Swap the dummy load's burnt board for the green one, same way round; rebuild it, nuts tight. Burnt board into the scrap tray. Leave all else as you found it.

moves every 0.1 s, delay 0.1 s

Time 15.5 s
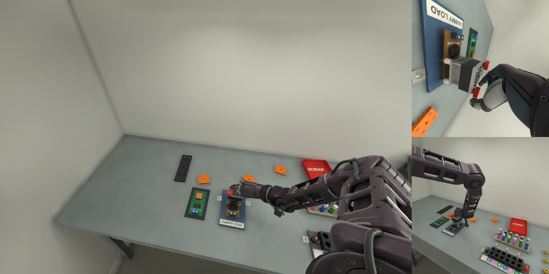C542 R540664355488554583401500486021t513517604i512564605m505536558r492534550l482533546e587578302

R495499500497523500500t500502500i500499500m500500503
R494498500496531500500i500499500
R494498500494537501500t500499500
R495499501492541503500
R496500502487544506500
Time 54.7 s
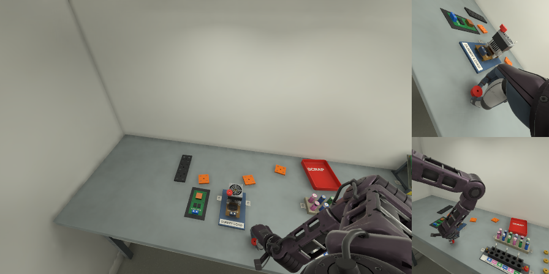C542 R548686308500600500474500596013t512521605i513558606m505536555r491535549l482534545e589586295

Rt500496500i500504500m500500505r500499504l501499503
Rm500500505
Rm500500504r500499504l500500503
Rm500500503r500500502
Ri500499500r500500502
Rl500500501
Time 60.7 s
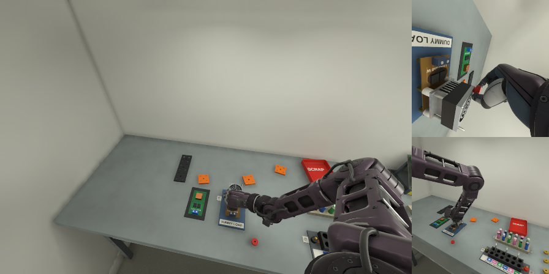C542 R526664346481553582402500478006t514528603i512557605m505537553r492534548l482535543e585580302

hold
R497499498
hold
Rt503528486i508462480r500501500
Rt500510496i502485496
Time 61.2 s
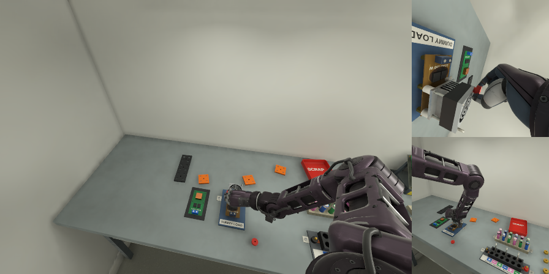C542 R526664346476554580404500471007t513529603i512557605m505538553r492535547l482536543e585579303

Rt500499500i500501500r500499500
Rt500498500i500505500r500499500
Rt500497500i500507500
Rt500492500i500508500m500499504r500499503l500499503
Rt500491500i500503500m500500505l501498504
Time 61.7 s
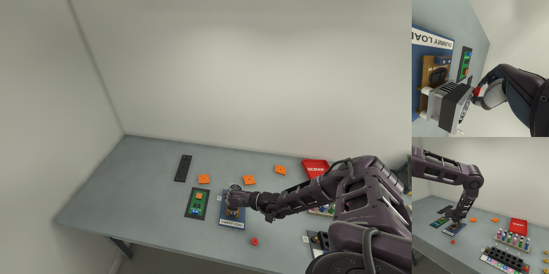C542 R526664346476554580404500471014t512523604i512561605m505538553r492535547l482536543e585579303

Rt500493501i500499500m500500505r500499506l501498505
R499500500500502500500t500499501i500499500m500499507r500500506l500498505
R497499500499515500500t501506500i501496500m500499505r499500504l500499503
R495498500498528500500t500501500i501500500m500499504r499500503l500500502e506513488
R494498499496535500500t501505499i501495499m500500501r499500500
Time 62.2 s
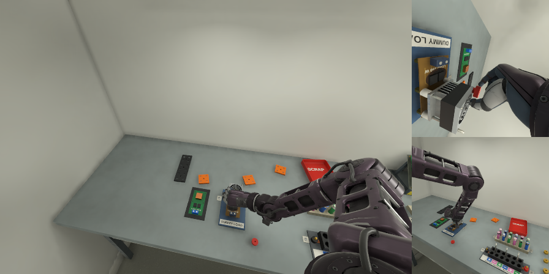C542 R525664346488555583401499486018t513519604i513562605m505537562r492534555l482533549e585580302

R494499500495542501500t500498500i499500500r500500501l500500501
R494500501492548502500i499500500
R496500501486549505500e474516513
R497498503482547511500e477508513
R498497505482544517500
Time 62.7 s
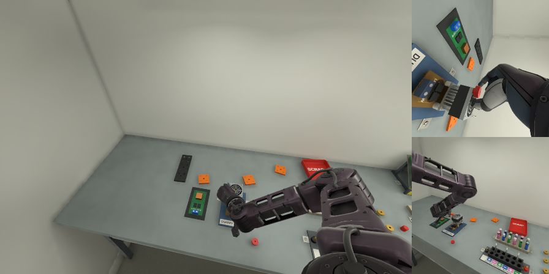C542 R525664346543569557421499561018t513518604i512561605m505537562r491534556l482533550e578589303

R500497505483543523500e491499507
R502497503487541527500e499496503
R503496503490540530500
R504498502494540532500
R504499500499537530500
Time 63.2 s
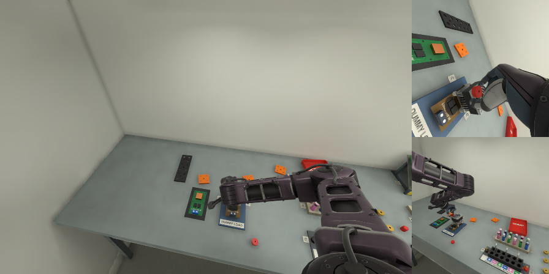C542 R525663347525597504488499599019t513518604i512561605m505537562r491534556l482533550e575589305

R503499499501530519500
R501499499501523508500e496504501
R499500500501519502500
R498500500501519501500e490502506
R497500498500519502500e484487518
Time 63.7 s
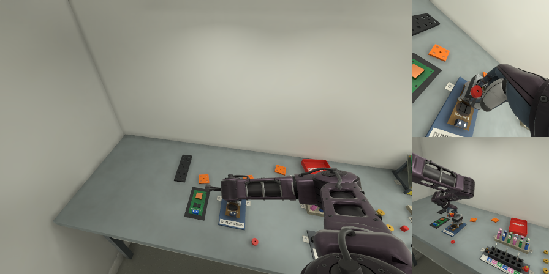C542 R526663346501600500536500593019t513518604i512561605m505537562r491534556l482533550e576591304

R498500498500520501500e475470531
R500499500500522500500e467465534
R501499500500523499500e467471527
R500499500500524499500e469478520
R500499499500529499500e468483516
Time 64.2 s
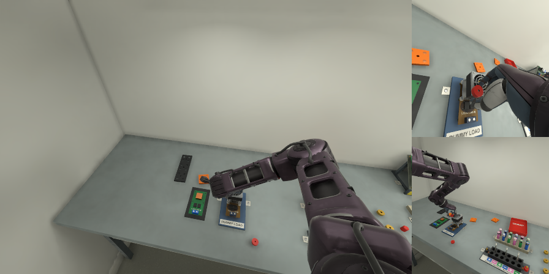C542 R525664346500600500569500572019t513518604i512561605m505537562r491534556l482533550e563579316

R500499499499539500500e464486514
R499499499499548500500t500504500i500496500e462490511
R498499499500552500500e466495507
R498499498500543500500t500504500e475499504
R498499498499523500500t500504500i500496500
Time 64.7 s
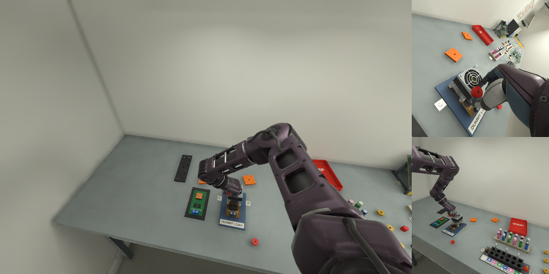C542 R526664347500600501600500502014t513521604i513558605m505536562r491534556l482533550e545573323

Ri500496500
Rt500499500i500498500
Rt501503499i501497499r500500499l500500499
Rt501507499i501495499m500500497r500500497l500500498
Rl501500498
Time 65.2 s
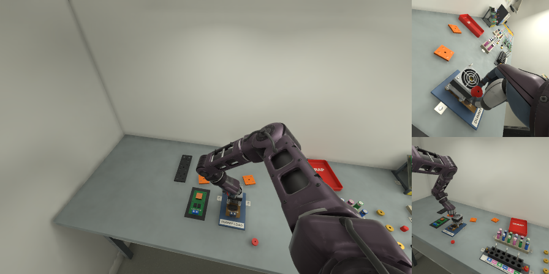C542 R525664346500600500600500490012t513522604i513556605m505537562r492534555l482533550e542573323

Rt500507499i500495499l501500498
R500500498i500494499m500500497r500500498l501500498
Rr500500498
Ri501493499m500500497r500500498l500500498
Rt500507498r500501498
R500499498500497500500
R500499498501478500500e502490502
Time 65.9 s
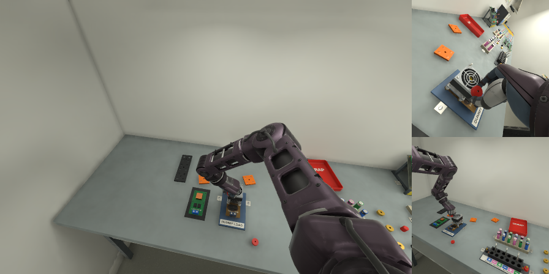C542 R525664346500600500600500491011t513523604i513556605m506537556r492534550l482533546e542573323

R500500499501455500500m500501499r500501499l500501499
R500500499500442500500
R500500498500439500500e537499494
R500500498500438500500e556511485
R500499499500439501500e563516477
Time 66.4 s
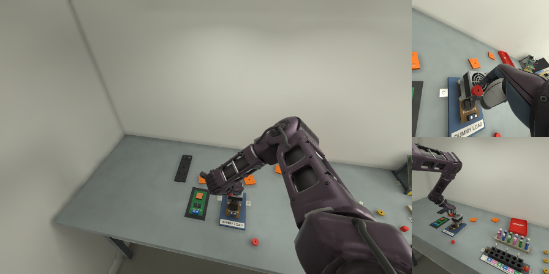C542 R526664346500600500570500571010t514524604i513556606m506538555r492535549l482534545e550568323

R499499499501439501500t498504499i501493498e562513471
R499499500501439500500e553505472
R500499500501440500500
R499499500501440501500
R499499500501439501500
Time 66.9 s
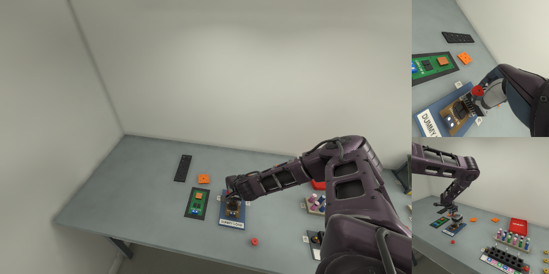C542 R525663346501600500466500594010t513525604i512557605m506538555r492535549l482534545e577572311

R499499500500439501500
R499499500500440500500
R498498500500440500500e480499513
R498498499500440500500e481514509
R500499498499439499500t500505499i501496499
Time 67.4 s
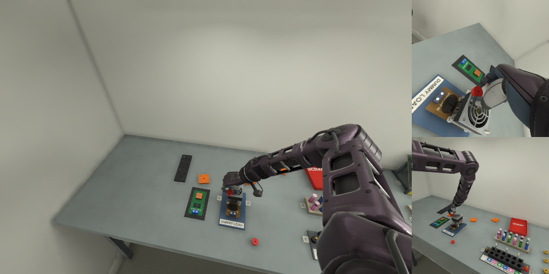C542 R525663347500600501401500511011t513523604i513555605m506538555r492535549l482534545e575567314

R500500498499440499500t500502500i500499500
R499499498499445500500t500499500i500501500e461520511
R499499498499483500500t500496500i500502500
R500500498499527500500t499495500i500504500
R501499497500550500500i500503500
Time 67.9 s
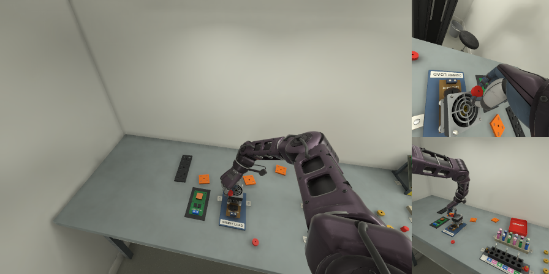C542 R526664346500600500417500445014t513521604i513557605m506538555r492535549l482534545e562575318

R500498497500556500500i500502500m500499503r500500502l500500501
R499498498500557501500i500501500m500499504r500499504
R497498499500557501500m500499504
R497498499500556501500i500501500m500500504l500500501
R498498500501556501500r500500502l500500501e502493500
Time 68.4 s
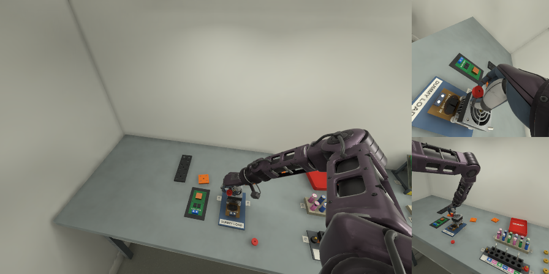C542 R525664347500600500409500542018t513518604i513560605m506536559r492534553l482534546e577568312

R500499500501556500500t500499500m500500503l500500501e505508495
R503501498500556499500r500500502l500500501e506520492
R503500498499555499500l500500501
R501500499500555499500l500500501
R498500500500556499500l500500501e473516512
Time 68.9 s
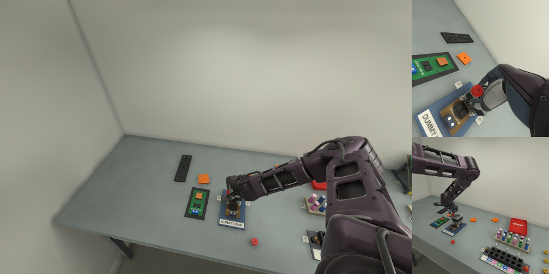C542 R525663346499600499489501599019t512517604i513561605m506536562r492534555l482534547e577572311

R498500500501556500500l501499503e466513515
R498500500501556499500l501499502e463509515
R498500500500556499500t500504500i500495500e453496520
R498499500500555499500e449485521
R499498501501553499500t500504500i500495500e454485516
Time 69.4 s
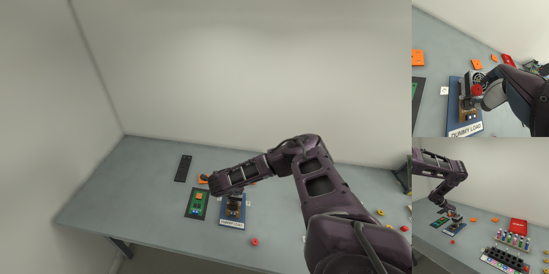C542 R525664346499600499579501561016t513519604i513559605m506536562r492534555l482533550e560577319

R499498502501535499500t500504500i500495500
R498498502501514500500t500504500i500499500
R500499500500503500500e497498501
Rt500501500i500496499
R499499500t501503499i501493499m500500498r500500499l500500499
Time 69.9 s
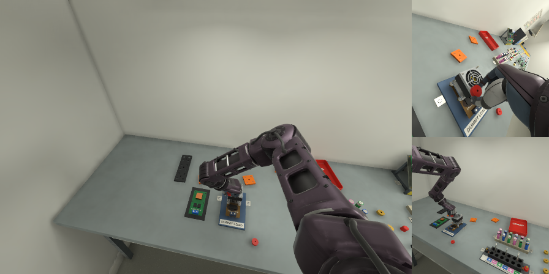C542 R526663346500600500597500523011t512522605i513556606m506536562r492534555l482533550e547573323

Rr500500497l500500498
Rt500504499m500500497
R499499500l500500498
R499499501m500500498r500501498l500501498
Rm500500498
Rt501505499
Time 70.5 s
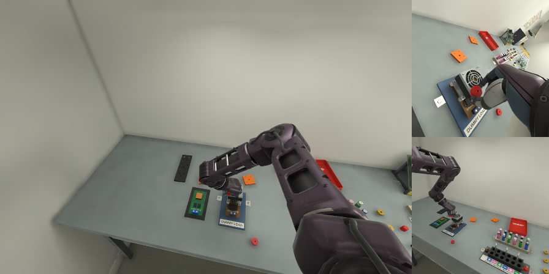C542 R526663346500600500597500524011t512522604i513555606m506536559r492534552l482533547e547573323

hold
Ri501494498r500500499
R499499501500489500500t502507499i501493498m500501499l500500499
R499499501501467500500m500501498r500500498
R499499501501449500500l500500499
R499500499500442501500e538497491
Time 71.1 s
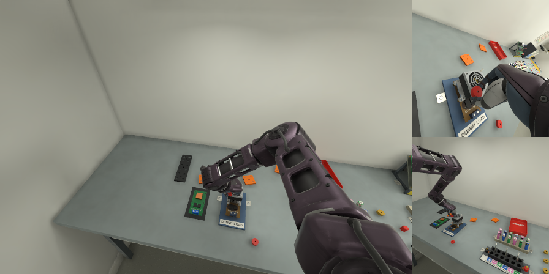C542 R526663347500600500585500552011t512523605i513555605m506537556r492535550l482534545e549572323

R499500499499441500500e554507481
R499499499500442500500t500506498e559512473
R500499500501442501500i501492498
R500499499501442501500t499506498e539496478
R499499499501442500500m500500499
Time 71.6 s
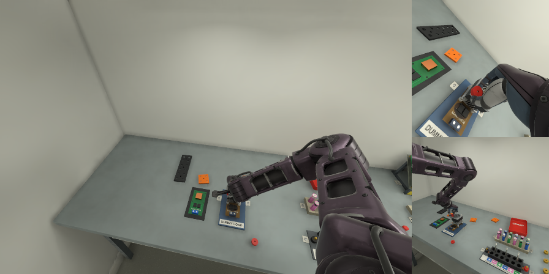C542 R525663347500600500495500600011t514523604i513555605m506537556r492535549l482534545e572573314

R499499499501441500500l500500499
R499499499500441501500
R499499499500441501500
R498499499500442500500e482494513
R498498499500442500500e482508510
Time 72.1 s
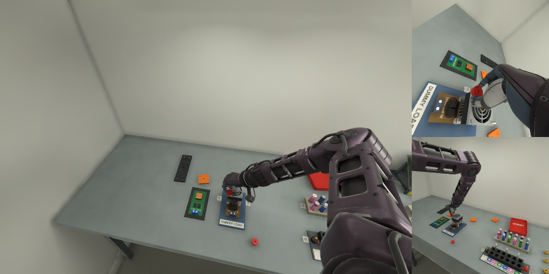C542 R525663347499600501409499542011t514523604i513554605m506537555r492535549l482534544e578567311

R500499499499442499500t499504499i500496499e479518509
R501499498499443499500t500501500i500501500
R500499498499464499500t500498500i500502500
R499499498499509500500t500495500i500503500
R500500498500545500500t500494500i500504500
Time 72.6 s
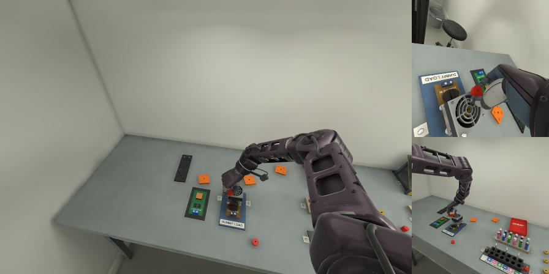C542 R526663347500600500408500461012t514522604i512557606m506537555r492535549l482534544e567573316

R501499497500558501500t500497500
R499498498500560501500
R497498499500561501500
R497498500500561501500m500500502r500500502l500500501e507495496
R499499500500560500500t499500500m500499505l500500503e509514491
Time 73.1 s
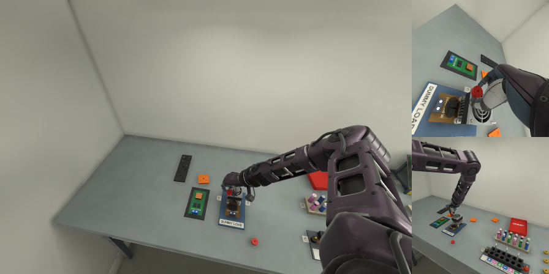C542 R525663347499600500421499561018t514518604i512561606m506537555r492535549l482534544e577566312

R502501498500559499500m500500505l500499502
R503500498500559499500t499500500m500500504r500500502
R500499499500559500500m499500503l500500501
R498500499500559500500e471518512
R497501499500559499500r500500502e464514515
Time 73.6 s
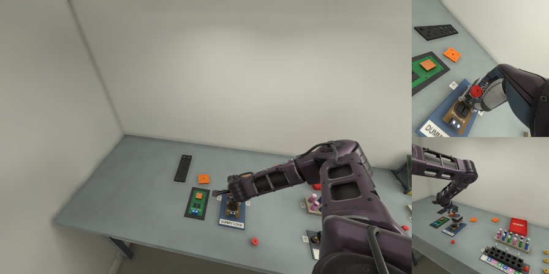C542 R526663347499600499518501598018t513518604i512561606m505537561r492535552l482533547e575575312

R497501499500559499500m500500501r500499503l501499503e452499522
R498500500500559499500t500504500i500493499e444484525
R499498501500559499500e445481521
R498498501501548499500t500504500i500494500l500500501e460488512
R498498501501526500500t500504500i500496500
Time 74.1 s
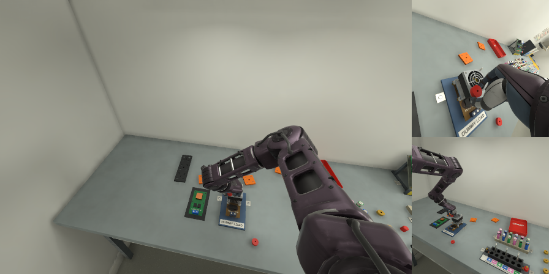C542 R526663346500600500595500532013t513521604i512556605m505536562r492534555l482532550e551574322

Ri500501500
R499499500500501500500t500499500i500498499
Rt501505499i501494499m500500499r500500499l500500499
Rt501506498i501492498m500500497r500500497l501500498
R499499499500489500500
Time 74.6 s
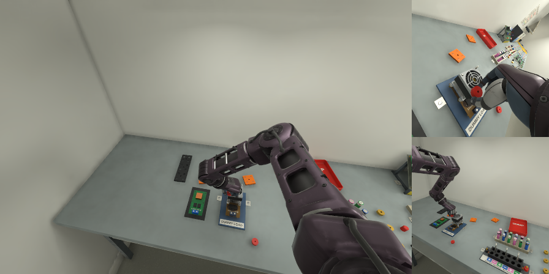C542 R526663347500600500598500519011t512522604i513555605m505536562r492534555l482533550e546573323

R500499499500468500500t501506499i501492498m500500497l501500498
R500499499501451500500m500500497r500500498l500500498
R499500499500444501500t500506499r500500498l500500498e534495493
R499500499500444501500m500500497r500500498l500500498e547505485
R499500499500444500500e554510478
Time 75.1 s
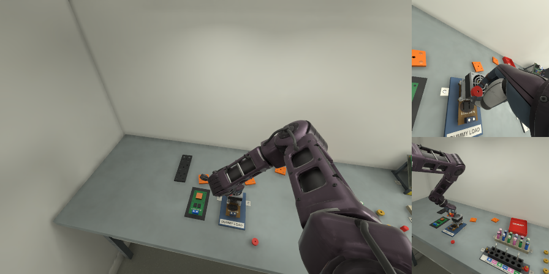C542 R526663347500600499561501579010t513523604i513554605m505537557r492534551l483533547e555570322

R499499499501444500500e553508474
R499499499501443500500t499505499m500501499r499501499l500501499e546503474
R499499499501443501500
R499499499501444501500e520485490
R499499499500444500500
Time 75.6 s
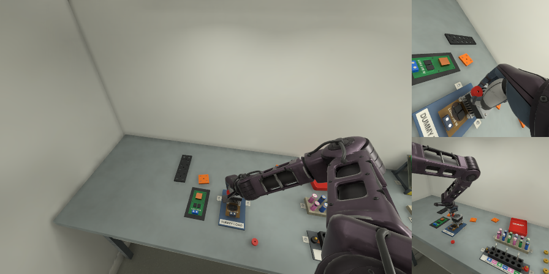C542 R525663347500600500463500593011t513523604i513555605m505537555r491534550l482533545e578572310

R499499499500443500500r500501499l500501499
R499499499500444501500
R499499499500444500500e483501511
R499499499500444500500e483512508
R500499498499444499500e479519508
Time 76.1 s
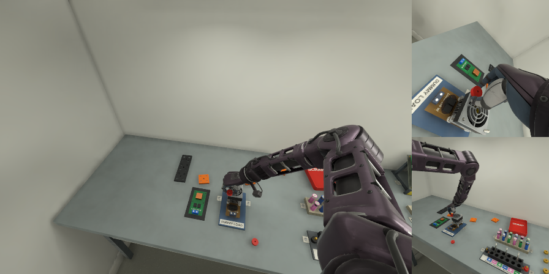C542 R525663347500600502401499515011t513522604i513554605m505538555r491535549l482535544e575567313

R500500498499443499500t499503499i501496499
R500500498499443499500t499500500i500499500
R500499498499465500500t500497500i500501500
R500499499499508500500t500495500i500503500
R501500498500542500500t500494500i500504500
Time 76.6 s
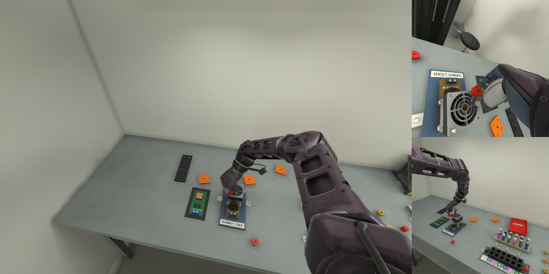C542 R526663347500600500421500439013t513522604i512557606m505538555r491535549l482535544e561575318

R501499498500556500500t500497500
R500498498500559500500
R498498499500558501500i500500499
R497498499500558501500i500501499m500500501r500500501l500500501
R497498499500557501500i500501500m500499504r500499502l500500502e506489498
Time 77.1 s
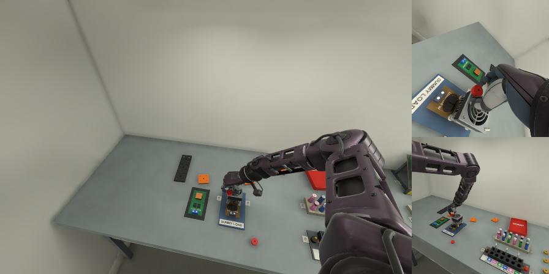C542 R525663347500600500406500533018t513518604i512560605m505538555r491535549l482535544e576569312

R499498499501556501500m500500505r500498503l500500503e505504496
R502500498500556499500m500500505r500498503l501499504e506519492
R502500498500557499500m500500504r500499503l501498503
R501500499500557499500m500500502
R499500500500557500500r500500502l500500501
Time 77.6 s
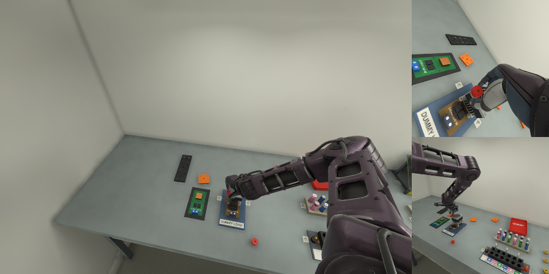C542 R525663347500600500482500598019t513518604i512562606m505537561r492533553l482533548e578572311

R498500500500556500500m500500501l500500501e469514514
R499500500500557499500l500500501e462509517
R498500500500555499500r500501501e454497521
R498499500501556499500t499504500i500494500e446485523
R499498502501557499500e448483519
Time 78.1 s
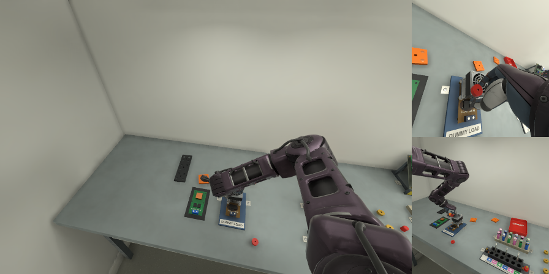C542 R526664346499600499575501566019t513518604i512561606m506537562r492533555l482533550e562577318

R498498502501547499500t500504500i500494500e464490510
R498498501501525500500t500504500i500493499
R499498501i500498499
R500498500500501500500t501500500i501497499
R499499500t501505499i501493499m500500499r500500499l500500499
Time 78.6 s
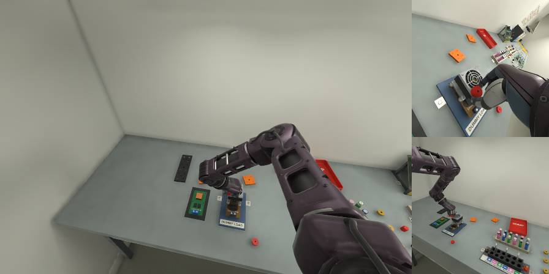C542 R526663346500600500598500519012t512521605i512555605m506537562r492534555l482533550e547573323

Rt501506499i501493499m500500497r500500497l501500498
Rt501507499
R499499500501489500500t502507498i501493498m500500497l501500498
R499499500501467500500m500500497r500500498l500500498e508490501
R500499500500451500500r500500498l500500498
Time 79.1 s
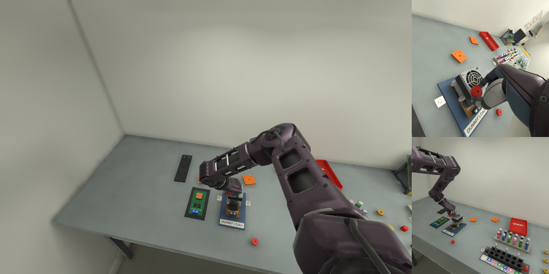C542 R526663346500600500595500531011t512522604i512555606m506537559r492534552l483533548e547573323

R499500500500445500500i501492498m500500497r500500498e534496493
R499500499500443500500e550507484
R499499499500444501500e554510478
R499499500500443501500t500506499r500501499l500501499e553507474
R498499500501444500500e546503474
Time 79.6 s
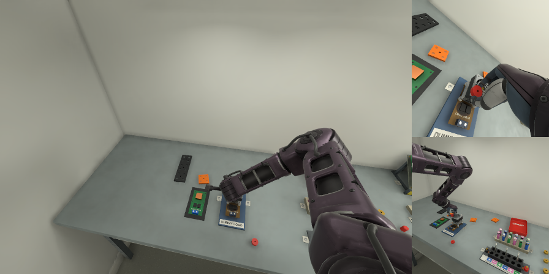C542 R525663347500600499525501597011t513523604i512555606m506537556r492533550l482533546e565572317

R498498500501443500500
R498499499501443500500e519485491
R498499499500443501500m500500499r500501499l500501499
R498499498500444501500
R498499498500443501500
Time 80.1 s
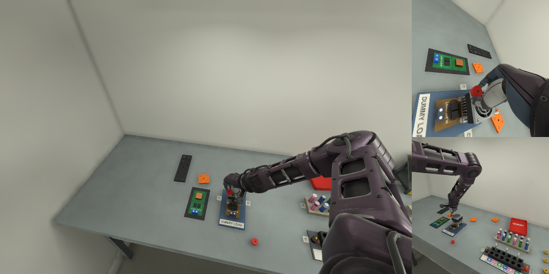C542 R525663347500600500428500570011t513522604i512555606m506537555r492535549l482534545e579568310

R498499498500443500500e483501511
R498498498500443500500e483512508
R500499497499444499500e478520509
R500500497499444499500t500504499i501496499
R500499497499444499500t500499500i500499500
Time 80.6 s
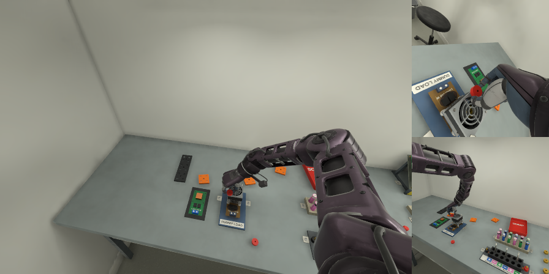C542 R525663347500600501404500473010t513523604i512555606m506537555r492535549l482535544e571571315

R500499497499465499500t500497500i500501500
R501499498499509500500t500495500i500503500
R502499498500542500500t500494500i500506499m500500502r500500501l500500501
R502498498500556500500t500497500r500500503l500499503
R499498498500558500500m500500505
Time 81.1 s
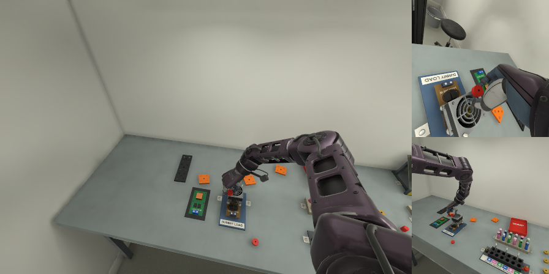C542 R526663347501600500404501470018t513518604i512560605m506537555r492535549l482535545e567573316

R497498499500558501500i500501500m500500505r500500503l500500502
R497498499500557501500i500499500m499500505l501499503
R498498499500558501500e506489498
R499499499501557501500r499500502e505503496
R502500499500557499500m500500501l500500501e508518491
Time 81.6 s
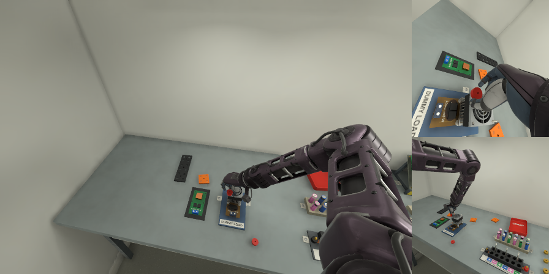C542 R525663347499600500428499569019t513517604i512561605m505537561r492535553l482533549e578566312

R502500499500556499500l500500501
R502500498500556499500r500499501
R499500499500556500500
R499500500500556500500e468515514
R499500500500557499500r500499501e462509517
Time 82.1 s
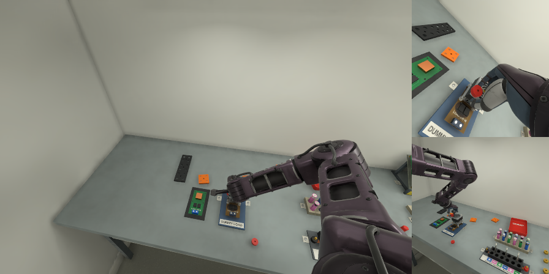C542 R525663346499600499523501597019t513517604i512561605m505536562r491534555l482533550e574576312

R498500500500557499500e452497522
R498499500500556499500t500504500i500496500e447486523
R499497502501557498500e448483519
R498497502501547499500t500504500i500496500e462490511
R498498502501525499500t500504500i500496500
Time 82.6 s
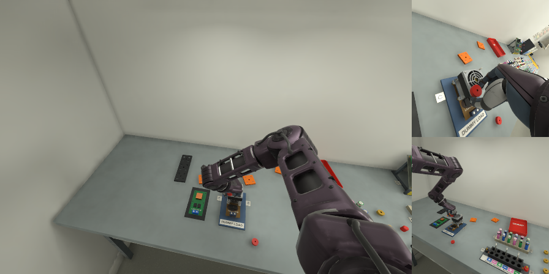C542 R526663346500600499595500531014t513521604i512559605m505536562r491533556l482533550e551574322

Ri500496500
Rt500503500i500496500
Rt500499500i501495500
R499499500501489500500t500501500i500499500
R499499500501468500500t501506499i501495499m500500499r500501499l500500499e509490501
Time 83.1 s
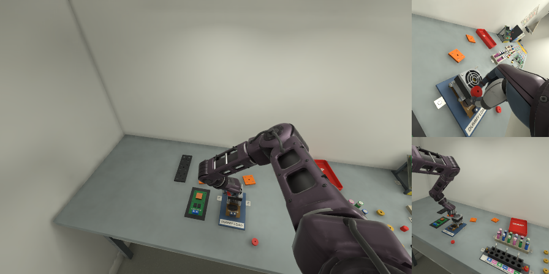C542 R526663346500600500598500520012t513521605i513555606m505536562r491533556l482533550e546573323

R500500500500451500500t501508498i501494498m500500497r500500497l500500498
R500500498499444500500t500508498i501492498e534496493
R500499498500443501500m500500497r500500498l501500498e550507484
R500499499500444501500m500500497r500500498l501500498e556511477
R500499499501444500500r500500498e553508474
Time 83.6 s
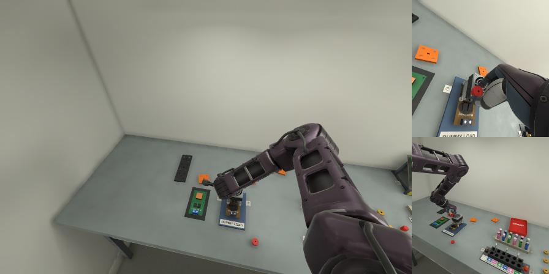C542 R526663346500600499544501590010t514523604i513555605m505537559r491534553l482533548e560571320

R500499500501443500500e546503474
R500499500501444500500m500500498r500501498l500500498
R500499500501444501500e520485490
R499499500500443501500
R499499500500443500500
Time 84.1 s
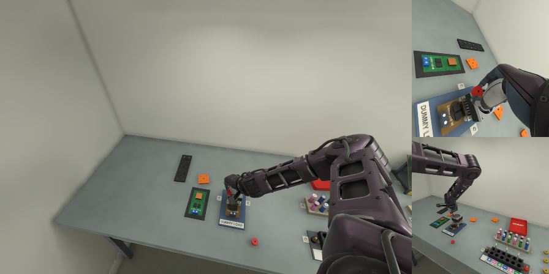C542 R525663347500600501444500583010t514523604i512555606m505537556r492534550l482533545e579570310

R499499500500444500500t499506499r500501499l500501499
R499498500500444500500e485502510
R499498500500443500500
R500500499499444499500e478519508
R500500499499445499500t499504499i501495499
